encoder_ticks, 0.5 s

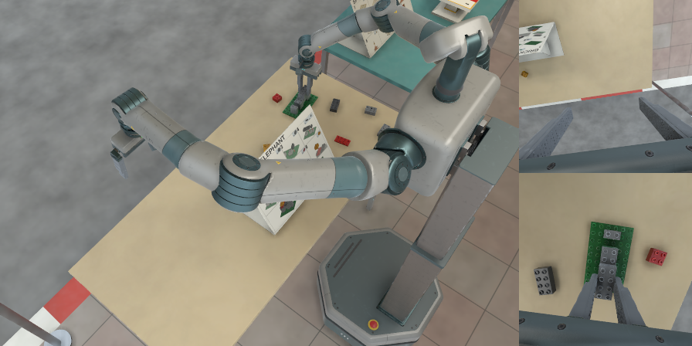R joints 73 31 -110 64 -92 58 -61, 688 -296 68, 0 0 -100, 99 11 0, 31. L joints -35 127 28 77 120 -74 6, 645 567 576, 21 0 -98, 0 100 0, 128. Torso joints 917. Base. Camera -126 924 1658, 37 -40 -84, -78 -63 -4
2876,2404,800,2774,1004,2703,1358,31,1655,3492,2371,2928,3416,1210,2117,128,917,0,0,2048

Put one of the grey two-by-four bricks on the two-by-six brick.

2865,2398,800,2761,1002,2695,1354,21,1654,3493,2372,2926,3417,1210,2117,128,917,0,0,2048
